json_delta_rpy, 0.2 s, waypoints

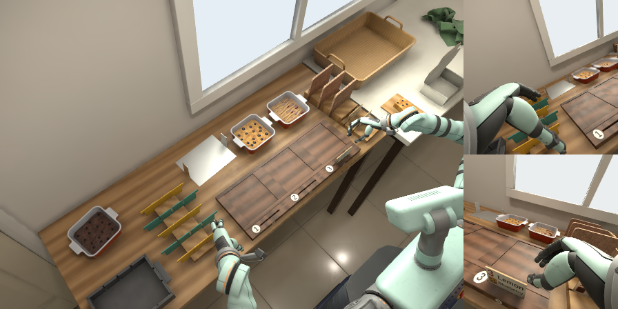R 562 -243 106, 9 55 -83, 100 -6 6, 24, tips 12 21 105, 18 57 106, 4 57 105. L 530 391 233, 16 -45 -88, -98 0 -17, 81, tips 13 10 103, 18 -89 104, 3 -89 105. Base. Camera 256 610 1217, 41 -34 -85, -64 -77 0

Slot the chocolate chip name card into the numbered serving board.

{"right": {"position": {"x": 15.2, "y": -46.8, "z": 5.8}, "rotation": {"roll": -0.3, "pitch": -0.4, "yaw": 2.0}, "grip": 0.30, "thumb": {"thumb_x": 0.1, "thumb_y": -0.3, "thumb_z": 0.0}, "index": {"index_x": 0.0, "index_y": 0.1, "index_z": 0.0}, "middle": {"middle_x": 0.3, "middle_y": 0.3, "middle_z": 0.0}}, "left": {"position": {"x": 0.2, "y": -0.1, "z": -0.2}, "rotation": {"roll": 0.1, "pitch": 0.1, "yaw": 0.0}}, "base": {"forward": -0.1, "left": 0.0, "turn_left": 0.0}}
